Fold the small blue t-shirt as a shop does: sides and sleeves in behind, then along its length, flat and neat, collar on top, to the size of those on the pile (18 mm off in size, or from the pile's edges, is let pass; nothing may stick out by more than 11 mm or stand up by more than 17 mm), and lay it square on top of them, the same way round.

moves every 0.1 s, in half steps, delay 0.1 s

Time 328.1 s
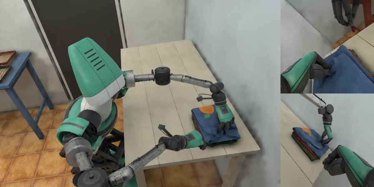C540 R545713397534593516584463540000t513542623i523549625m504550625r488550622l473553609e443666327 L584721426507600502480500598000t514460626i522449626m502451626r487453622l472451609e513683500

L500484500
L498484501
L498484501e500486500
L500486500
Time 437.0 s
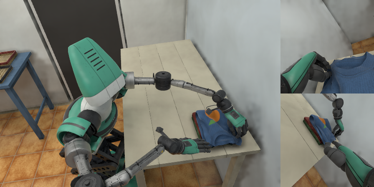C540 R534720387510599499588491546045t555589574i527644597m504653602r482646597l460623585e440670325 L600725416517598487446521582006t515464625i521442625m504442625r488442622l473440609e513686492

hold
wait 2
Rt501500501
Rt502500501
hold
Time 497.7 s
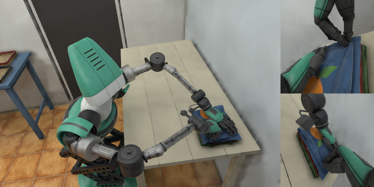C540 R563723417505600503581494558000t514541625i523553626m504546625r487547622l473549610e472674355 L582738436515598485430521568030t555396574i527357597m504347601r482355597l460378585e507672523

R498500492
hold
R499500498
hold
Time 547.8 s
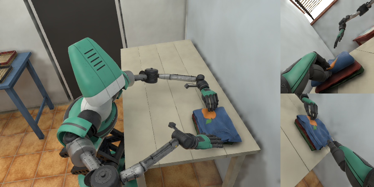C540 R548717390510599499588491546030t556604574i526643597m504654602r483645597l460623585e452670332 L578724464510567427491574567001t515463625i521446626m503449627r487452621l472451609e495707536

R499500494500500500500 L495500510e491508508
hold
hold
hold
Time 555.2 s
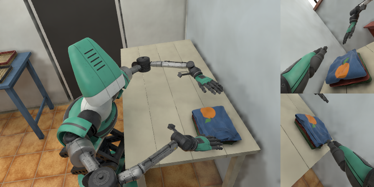C540 R547717388510599499588491546030t556604574i526643597m504654602r483645597l460623585e450671331 L576707474524579444469561572030t555396575i527356597m504346602r482355597l460377585e484693553

Le502472503
hold
Le501476502
hold
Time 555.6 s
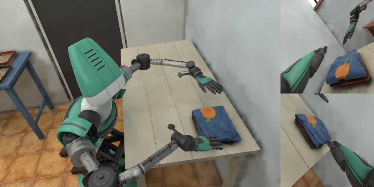C540 R547717388510599499588491546030t556604574i526643597m504654602r483645597l460623585e450671331 L576707474524579444469561572030t555396575i527356597m504346602r482355597l460377585e484688553

Le497476502
L498502501e498476501
Le498474501
hold
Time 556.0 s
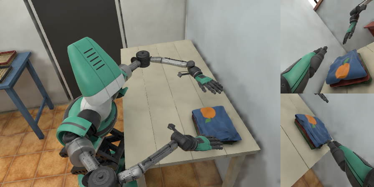C540 R547717388510599499588491546030t556604574i526643597m504654602r483645597l460623585e450670331 L576707474524579444469562572030t555396575i527356597m504346602r482355597l460377585e484683554

Le498486501
hold
hold
hold
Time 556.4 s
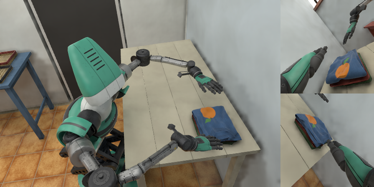C540 R547717388510599499588491546030t556604574i526643597m504654602r483645597l460623585e450671331 L576707474524579444469562572030t555396575i527356597m504346602r482355597l460377585e484680554

hold
L499500498500498500500
L500502496500494500500
L499504494503488501500
L499506491504484502500
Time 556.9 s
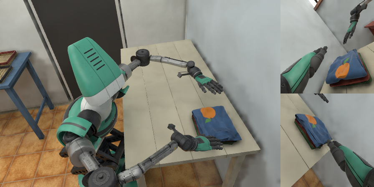C540 R547717388510599499588491546030t556604574i526643597m504654602r483645597l460623585e450671331 L576707474525579444467561572030t555396575i527356597m504346602r482355597l460377585e483680554

L498508489501478502500
L499512487501476502500
L499514487504474502500
L501512486504472502500
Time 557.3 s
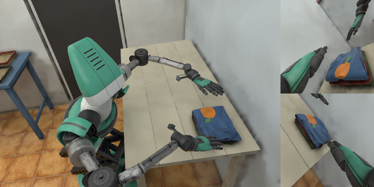C540 R547717388510599499588491546030t556604574i526643597m504654602r483645597l460623585e450671331 L576710472532580449456560567030t555396575i527356597m504346602r482355597l460377585e481680556

L499510487503474501500
L497510488503478501500
L499508491503482501500e502480499
L499508491503484501500e502486496
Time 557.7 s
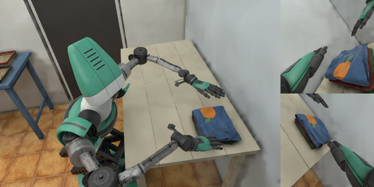C540 R547717388510599499588491546030t556604574i526643597m504654602r483645597l460623585e450671331 L577712469539582458444557559030t555396575i527356597m504346602r482355597l460377585e480677556

L500508493501486502500e503490498
L499504491501486502500e502498496
L499506494501486502500
L499510491501482502500
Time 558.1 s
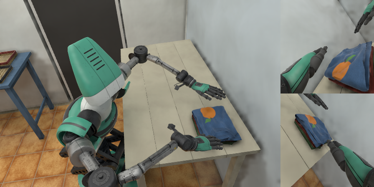C540 R547717388510599499588491546030t556604574i526643597m504654602r483645597l460623585e450671331 L577714468542583463437556554030t555396575i527356597m504346602r483355597l460377585e481675556

L501512490504476502500
L501514486504472502500
L501514486503470501500
L501516486500472500500
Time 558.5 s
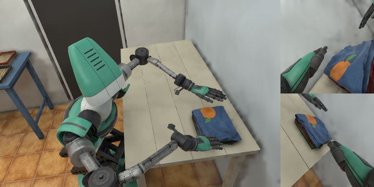C540 R547717388510599499588491546030t556604574i526643597m504654602r483645597l460623585e450671331 L577717466546584471428554544030t555396575i527356597m504346602r483355597l460377585e483678554

L501516486500472500500
L502518487501472502500
L501518486501472502500
L499518487501472502500
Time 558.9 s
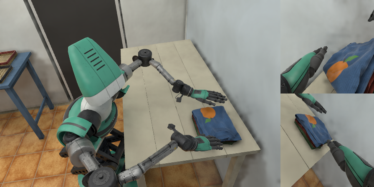C540 R547717388510599499588491546030t556604574i526643597m504654602r483645597l460623585e450671331 L577720463550585482420553528030t555396575i527356597m504346602r483355597l460377585e488679550

L499518487500472500500
L499518487501474502500
L500518488503474501500e534498460
L501518490503476501500e531496462
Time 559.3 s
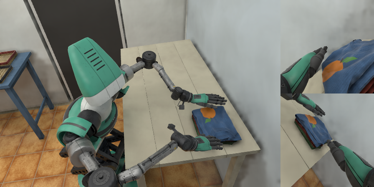C540 R547717388510599499588491546030t556604574i526643597m504654602r483645597l460623585e450671331 L577724461552585492416552512030t555396575i527356597m504346602r483355597l460377585e494680544

L501514490501480502500
L500512493501486502500
L500508496500490500500
L499504498500494500500
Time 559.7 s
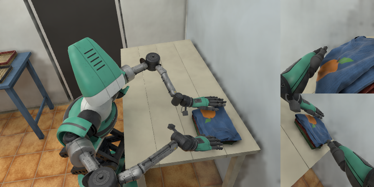C540 R547717388510599499588491546030t556604574i526643597m504654602r483645597l460623585e450671331 L577728459551586500414551500030t555396575i527356597m504346602r483355597l460377585e500680537

hold
hold
hold
L500502500
L500506500
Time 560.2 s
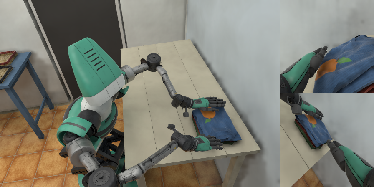C540 R547717388510599499588491546030t556604574i526643597m504654602r483645597l460623585e450671331 L577728459551586501414551497030t555396575i527356597m504346602r483355597l460377585e501680536

L500512500
L498518501
L498522501
L500522500
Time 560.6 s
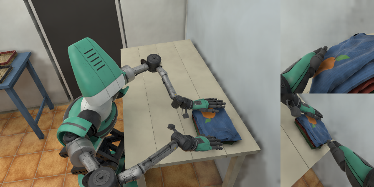C540 R547717388510599499588491546030t556604574i526643597m504654602r483645597l460623585e450671331 L577732459551586501414551497030t555396575i527356597m504346602r483355597l460377585e501681536

L500522500
L497522499
L497522499
L500522500
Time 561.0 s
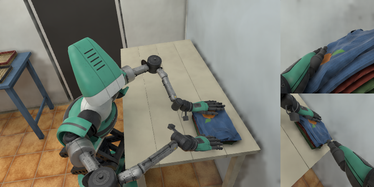C540 R547717388510599499588491546030t556604574i526643597m504654602r483645597l460623585e450671331 L577736459551586501414551497030t555396575i527356597m504346602r483355597l460377585e501684535

L500522500
L500520500e502504496
L500520500e502502496
L500520500e502502496
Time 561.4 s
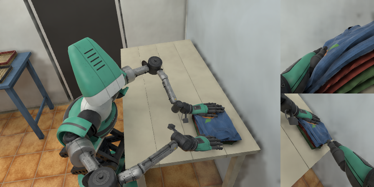C540 R547717388510599499588491546030t556604574i526643597m504654602r483645597l460623585e450671331 L577741459551586501414551497030t555396575i527356597m504346602r483355597l460377585e502685534

L498516501
L498512501
hold
Li500501500
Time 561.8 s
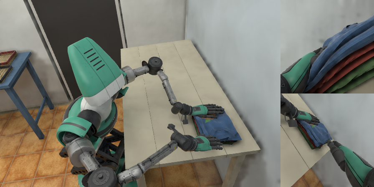C540 R547717388510599499588491546030t556604574i526643597m504654602r483645597l460623585e450671331 L577743459551586501414551497030t555396574i527356596m504346602r483355597l460377585e502686533

Lt501500500
Li500501499
hold
hold
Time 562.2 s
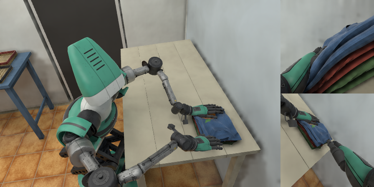C540 R547717388510599499588491546030t556604574i526643597m504654602r483645597l460623585e450671331 L577743459551586501414551497030t556396574i527357595m504346602r482355597l460377585e502686533

Lt501500500i500500501r500501500
L501502502
L501496502t501501500i500501502
L500486500t500500501
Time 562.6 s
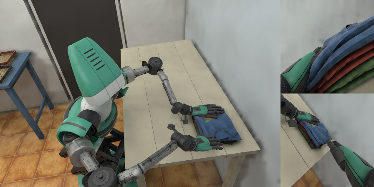C540 R547717388510599499588491546030t556604574i526643597m504654602r483645597l460623585e450671331 L577743459551586501414551497030t557396574i527356596m504346602r483356597l460377585e502686533

L500476500t498500501
L500466500
L502462499t499500500
L502462499i500499500
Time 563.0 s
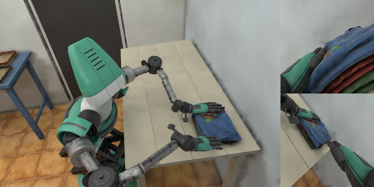C540 R547717388510599499588491546030t556604574i526643597m504654602r483645597l460623585e450671331 L577738459551586501414551498030t556396575i527357597m504346602r483356597l460377585e502684534

L502466499
L501470495
L503472486e507484489
L506474475
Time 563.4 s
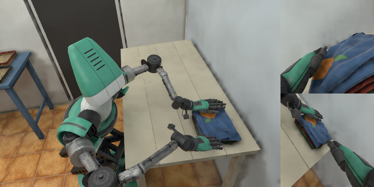C540 R547717388510599499588491546030t556604574i526643597m504654602r483645597l460623585e450671331 L578731458551586501414551497030t555396574i527356597m504346602r483356597l460377585e501682535

L510478466
L509484462
L509490464
L510496466
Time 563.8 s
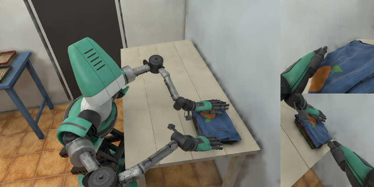C540 R547717388510599499588491546030t556604574i526643597m504654602r483645597l460623585e450671331 L580727451551586501414551497030t555396574i527356597m504346602r483356597l460377585e504680530

L509500464
L507502465
L506504468
L505504474
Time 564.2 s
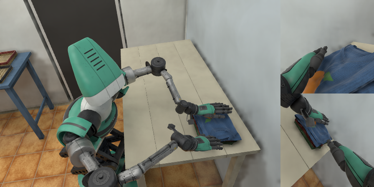C540 R547717388510599499588491546030t556604574i526643597m504654602r483645597l460623585e450671331 L582728444551586501414551497030t555396574i527356597m504346602r483356597l460377585e507681523

L503504482e508496479
L501502490
L500500496
hold
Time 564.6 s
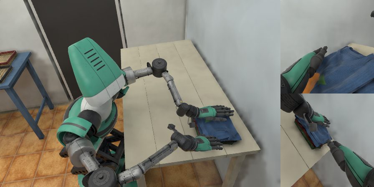C540 R547717388510599499588491546030t556604574i526643597m504654602r483645597l460623585e450671331 L582728441551586501414551497030t555396574i527356597m504346602r483356597l460377585e509681519

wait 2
L500502500
L500506500
L500512500
L498516501
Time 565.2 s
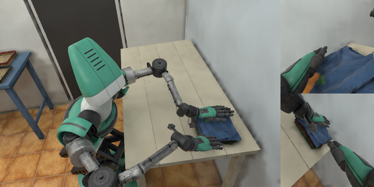C540 R547717388510599499588491546030t556604574i526643597m504654602r483645597l460623585e450671331 L582729440551586501414551497030t555396574i527356597m504346602r483356597l460377585e509681519

L498520501
L498522501
L500522500
L500522500
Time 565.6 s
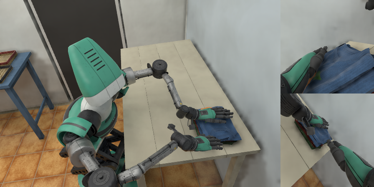C540 R547717388510599499588491546030t556604574i526643597m504654602r483645597l460623585e450671331 L582734441551586501414551498030t555396574i527356597m504346602r483356597l460377585e509683518

L500522500
L498522501
L500520500
L500520500
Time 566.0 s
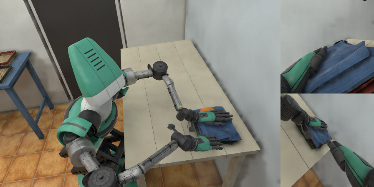C540 R547717388510599499588491546030t556604574i526643597m504654602r483645597l460623585e450671331 L582738440551586501414551497030t555396574i527356597m504346602r483356597l460377585e509685518

L500520500e501502495
L498520501
L500514500r500500501
L498514501
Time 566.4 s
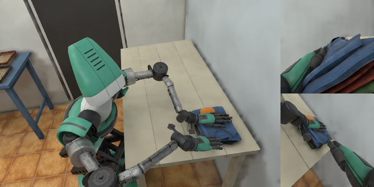C540 R547717388510599499588491546030t556604574i526643597m504654602r483645597l460623585e450671331 L582742440551586501414551497030t555396574i527356597m504346602r483356597l460377585e510686517

Lr500500501
hold
L500506500
Li500500499
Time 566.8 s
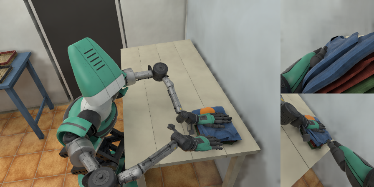C540 R547717388510599499588491546030t556604574i526643597m504654602r483645597l460623585e450671331 L582743441551586501414551497030t555396574i527356597m504346602r483355597l460377585e510687516

Li500500499
hold
Li500500498r499501500
Li500500498
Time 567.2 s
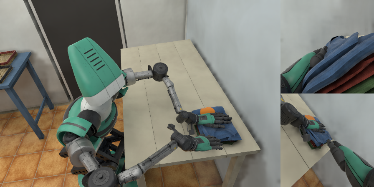C540 R547717388510599499588491546030t556604574i526643597m504654602r483645597l460623585e450671331 L582743440551586501414551497029t555396574i527358599m504346602r483355597l460377585e510687516

Li500500497
hold
Li501496492
Li501497494r500500501
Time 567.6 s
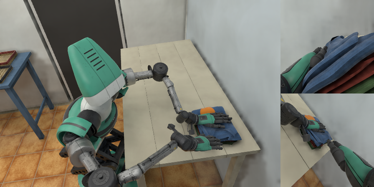C540 R547717388510599499588491546030t556604574i526643597m504654602r483645597l460623585e450671331 L582743440551586501414551497030t555396574i527357595m504346602r482355597l460377585e510687516

Li500500502
Li500502504
Lt499499500i499502504
Lt498499500i500500501
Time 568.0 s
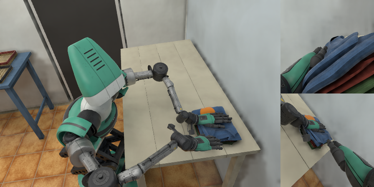C540 R547717388510599499588491546030t556604574i526643597m504654602r483645597l460623585e450671331 L582743440551586501414551497030t555396574i527357596m504346602r482355597l460377585e510687516

hold
L500500500
L500492500
L498478501
